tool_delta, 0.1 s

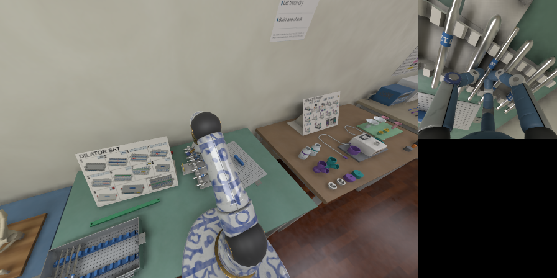R -61 739 588, -1 100 0, -35 -1 94, 5, tips 0 -15 146, 6 6 145, -5 6 146. Base. Camera 768, 0 70 72, 100 0 0

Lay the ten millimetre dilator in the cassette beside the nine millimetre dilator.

R500499480500500500495t500511495i488491491m514489489
